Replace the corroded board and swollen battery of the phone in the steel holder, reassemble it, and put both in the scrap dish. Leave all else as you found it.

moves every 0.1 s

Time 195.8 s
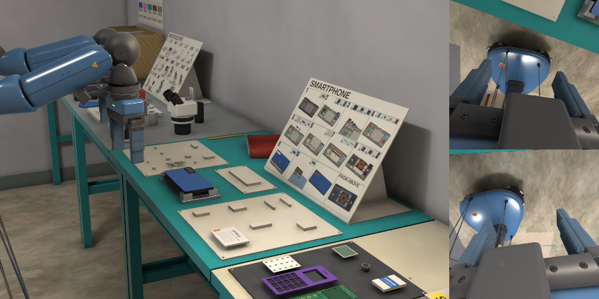C518 R444602559500600500552500415094e368566550 L420609649500600500552500415094e341561644

hold
B501499500
B505498498
B510495497
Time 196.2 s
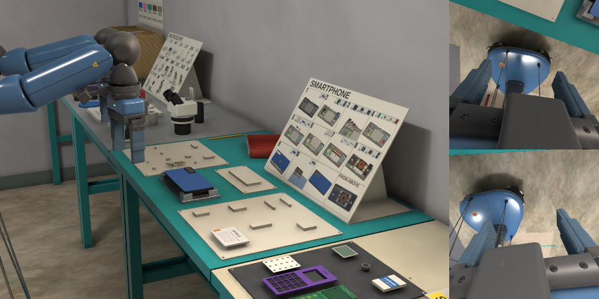C518 R445601559500600500552500415094e369566550 L421609649500600500552500415094e342561644

B516492495
B520490494
L503501500 B524488492
B528486491
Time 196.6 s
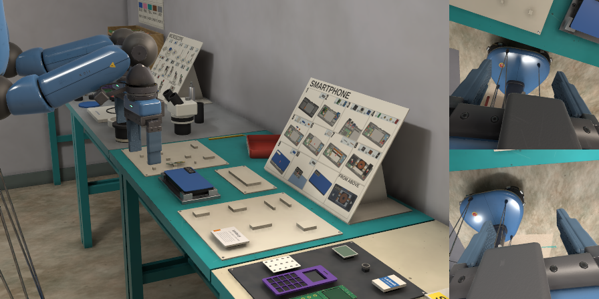C518 R456602557500600500550500414094e378566550 L434609648500600500550500414094e352561644

B531485490
B533484490
B535483489
B536482489
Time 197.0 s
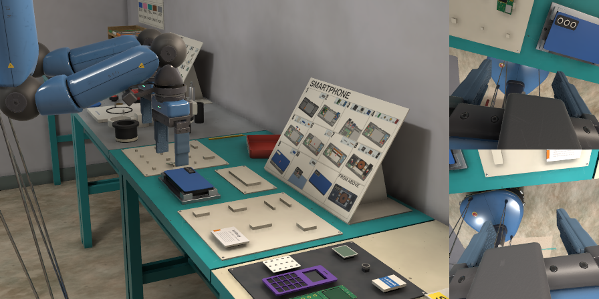C518 R471602555500600500547500412094e393566549 L452609646500600500547500412094e371561645

B537481488
B537481488
B537482488
B536482489
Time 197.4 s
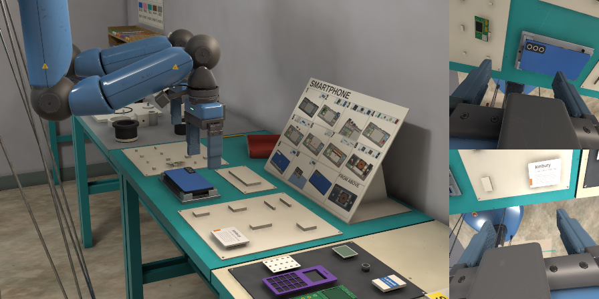C518 R489602551500600500544500410094e410566548 L473609642500600500544500410094e391561644

B533483489
B530485490
B528487491
B525488493
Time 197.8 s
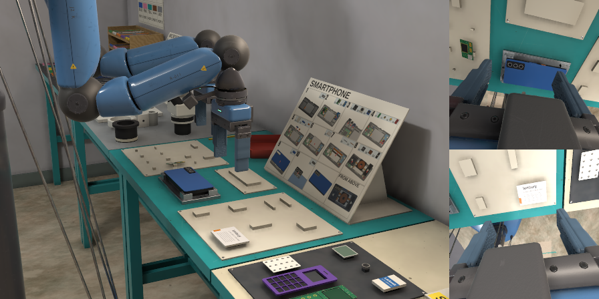C518 R501602548500600500542500409094e424566547 L488609639500600500542500409094e408561644

B520490494
B515492495
B511495496
B506497498
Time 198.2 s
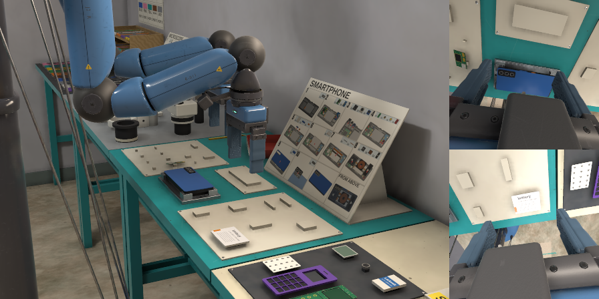C518 R509602545500600500540500408094e432566546 L498609637500600500540500408094e417561643

hold
hold
hold
hold
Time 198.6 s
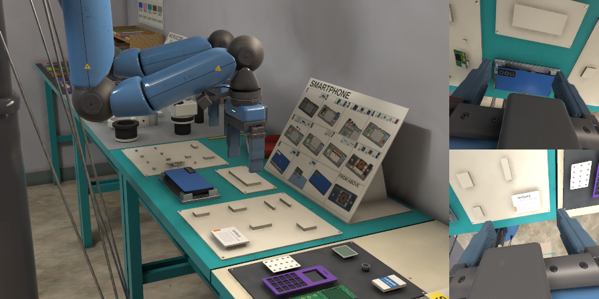C518 R508602545500600500540500408094e432566546 L497609637500600500540500408094e418561643

hold
hold
R500502500 L500502500
R499507500e500508500 L499507500e500508500
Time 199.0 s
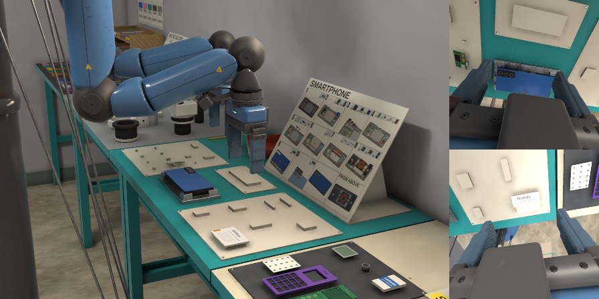C518 R509602545500600500540500408094e432566546 L497610637500600500540500408094e418561643

R499515500e501517500 L499515500e500517500
R500522500e500521500 L500522500e500521500
R501525500e499520500 L501525500e500520500
R500524500e499520500 L501524500e500520500
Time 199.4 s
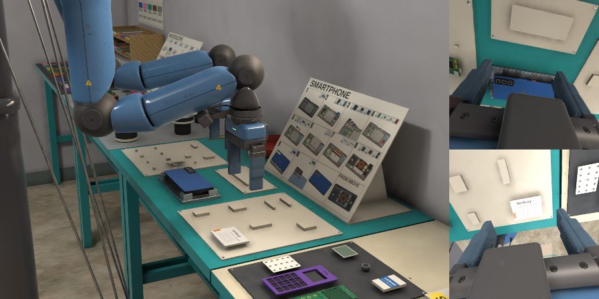C518 R509611545500600500540500408094e432574546 L497619637500600500540500408094e418569643

R500520500e499520500 L500521500e500521500
R500516500e501520500 L499516500e500520500
R499510500e502518500 L499510500e500518500
hold
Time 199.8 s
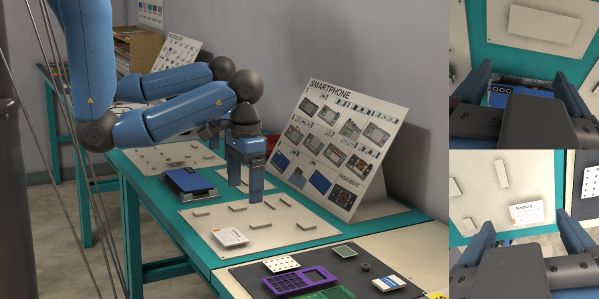C518 R509619545500600500540500408094e432583546 L497626637500600500540500408094e418578643

R500500500
hold
hold
hold
R500502500 L500502500
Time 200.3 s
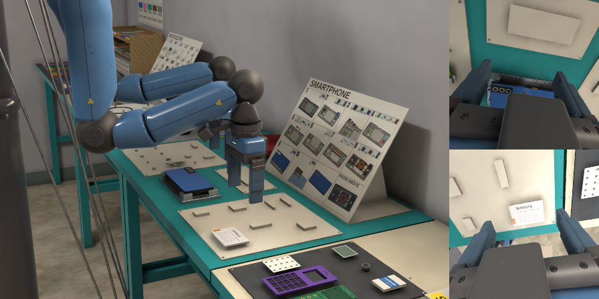C518 R509619545500600500540500408094e432583546 L497626637500600500540500408094e418579643

R500508500e500508500 L500508500e500508500
R500515500e500516500 L500515500e500516500
R500518500e500519500 L500517500e500519500
R500514500e500515500 L500514500e500515500
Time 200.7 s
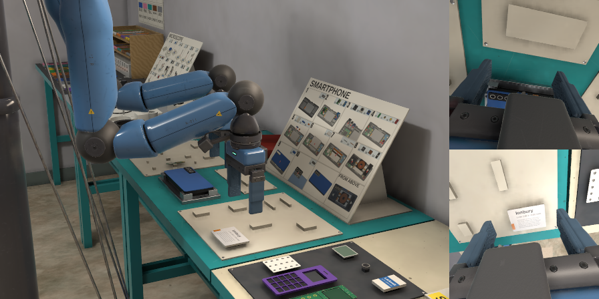C518 R509625545500600500540500408094e432588546 L497632637500600500540500408094e418584643

R500507500e500508500 L500507500e500508500
hold
hold
hold
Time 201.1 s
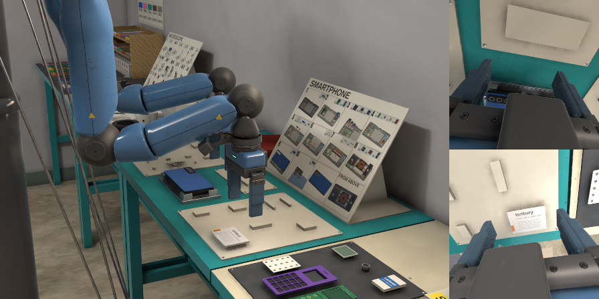C518 R509626545500600500540500408094e432590546 L497634637500600500540500408094e418586643

hold
R497501506500499500466 L499499500500501500460
R494503514501496499500 L498497500500504500460
R489505526502487497500 L493497500500513500460
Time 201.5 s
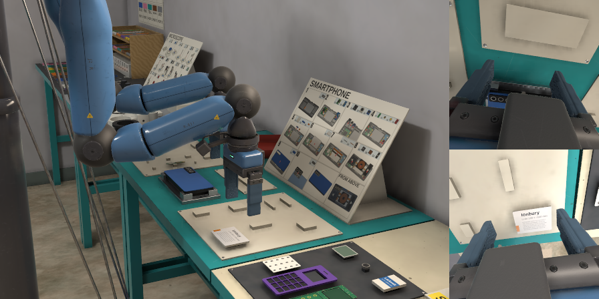C518 R507627550501600501545500411094e430590546 L497633637500600500535500406080e418586643

R484506536503478495500 L488498500500522500460
R482506542505473493500 L485499500500527500460
R481505544506472493500 L485499500500528500468
R481504545507471494500 L486499499499529500500
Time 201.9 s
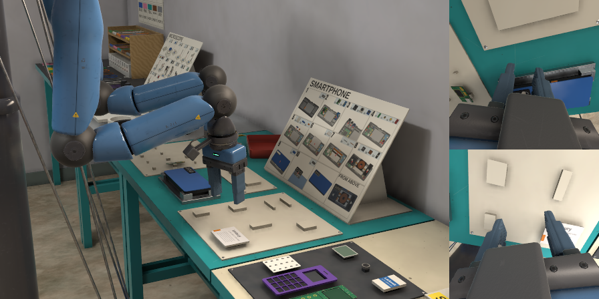C518 R500630566508599508573499432060e420589543 L491632637501600500501500400030e412588643

R481503546508470495500 L486500499499530500500
R481502546508470496500 L486500500500529500500
R480502547508470497500 L485500500500529500500
R479501547509470498500 L485500500500530500500
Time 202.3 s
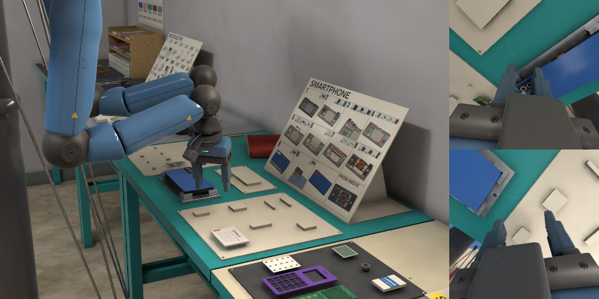C518 R490631588506597524597500476060e417589538 L484632637500600499452500412026e406589644

R478500546510470499500 L485500500500530501500
R478499546510471500500 L485501500500529501500
R478499546509471501500 L486501499500529500500
R479499544508472501500 L486501499500528500500
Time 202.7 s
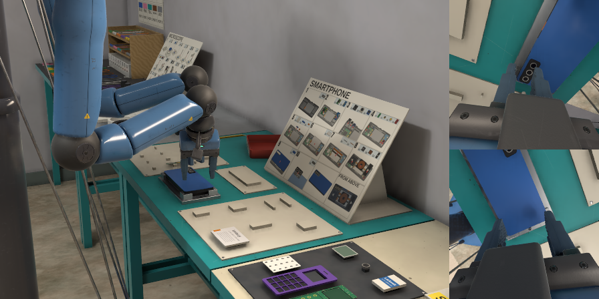C518 R480631608492593537598500520060e422589537 L477633637500600500418499442026e400590644

R480499540508475502500 L488501500500524500500
R485501529506484502500 L491502500500516500500
R492503517503492501500 L496502500500507500500
R497502507 L499502500500502500500
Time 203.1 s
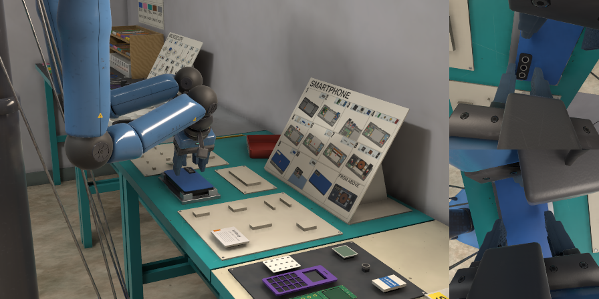C518 R475632619483590540592500540060e428590541 L474633637500600500408499460026e397590644

hold
hold
hold
R499503505504500502500 L499502501
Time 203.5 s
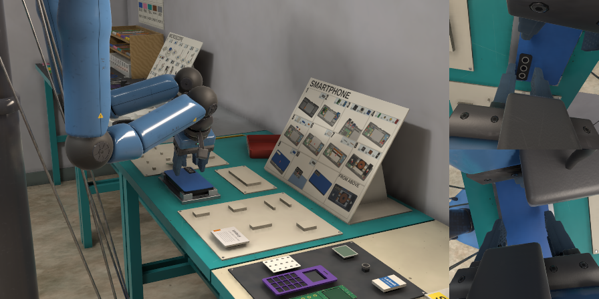C518 R475632619482590541592500540060e428590541 L474634637500600500408499460026e396590644

R497506510509500504500 L499506501
R496506512512500505500 L500509500
R496505511512500505500 L500510500
R497504507508500504500 L500509500
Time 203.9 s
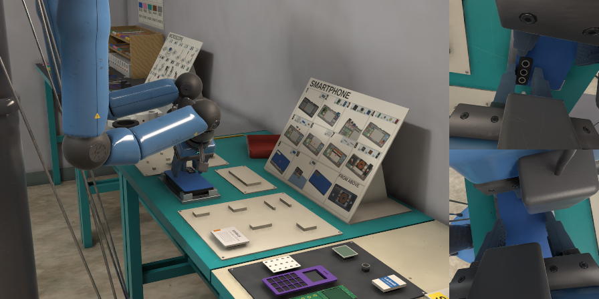C518 R473634624476581553591500540060e426590540 L474637637500600500408499460026e396590644

R498504503 L500506500
R499506501501500500500 L500504500
R500508501 L500505500
R501508500
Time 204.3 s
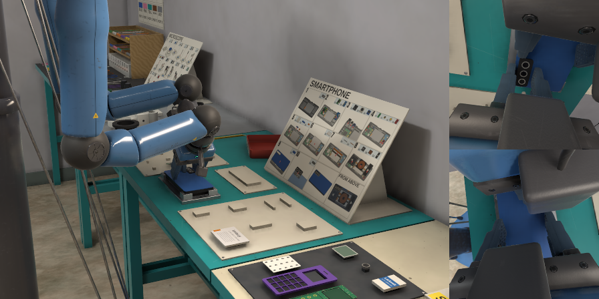C518 R472636625475579556591500541060e426590540 L474638637500600500408500460026e396590644

R501512500
hold
hold
L500505500500500501495
hold
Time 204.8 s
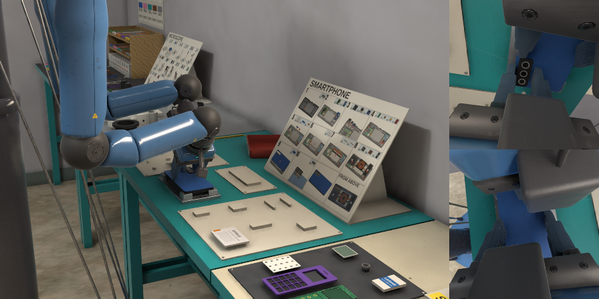C518 R472636625475578557591500541060e426590540 L474638637500600500408500460026e396590644

hold
hold
L500505500499500501495
hold
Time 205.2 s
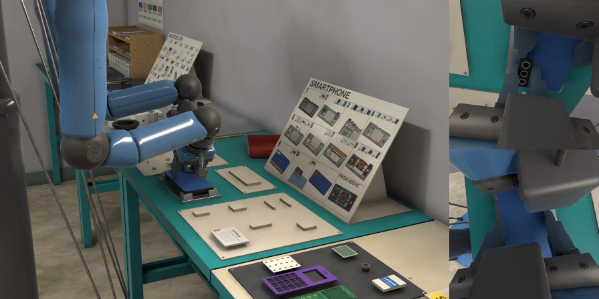C518 R472636625475578557591500541060e426590540 L474638637500600500408500460019e396590644

L501505500500500501495
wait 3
L501503501
L500501501
L501499501
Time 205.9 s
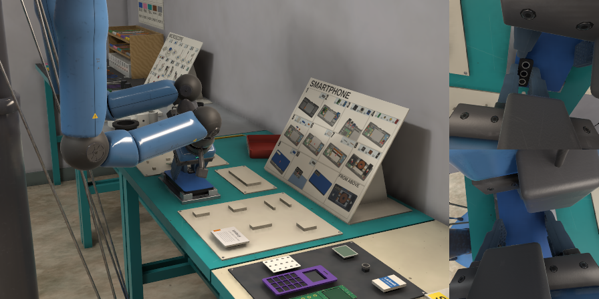C518 R472636625475578557591500541060e426590540 L474638637500600500408500460019e396590644

L501498500
L502497500
L500497500
L500496500
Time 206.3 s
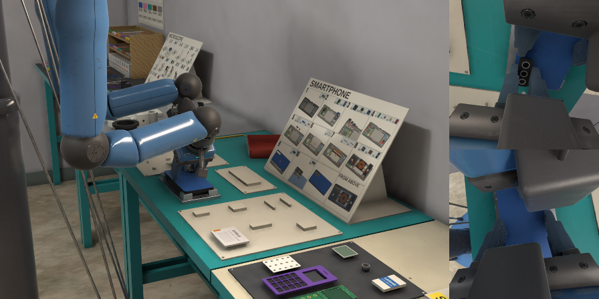C518 R472636625475578557591500541060e426590540 L474637637500600500408500460019e396590644

L501497501
L502499501
hold
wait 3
L502501501
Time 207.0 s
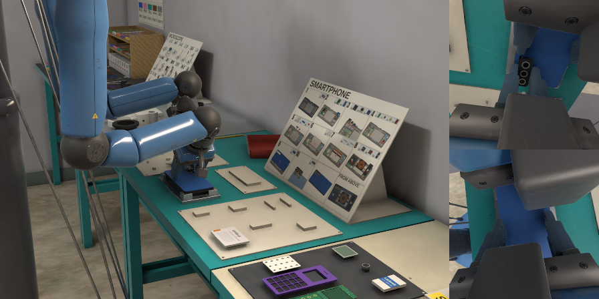C518 R472636625475578557591500541060e426590540 L474636637499600500408499460019e396590644

L503501501
hold
L502501501
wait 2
R500501500 L501497506
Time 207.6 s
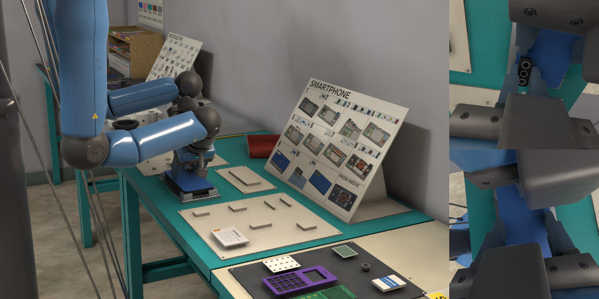C518 R472636625475578557591500541060e426590540 L474636637500600500408500460019e396590644

R501492500 L501494515
R502489499498500499500 L501495530
R502493495496500498500 L501497544
R504498487488500495500 L500499551
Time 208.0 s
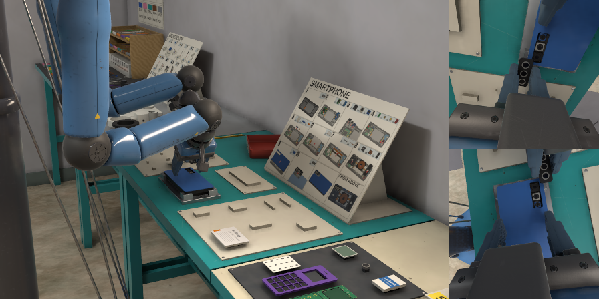C518 R473633624476581554591500540060e426590540 L475634650499600499408499460019e397590645

R508501480480500491500 L500500554
R511502476476500489500 L501500556
R512503474474500489500 L501501557
R512503474475500490500 L501501556
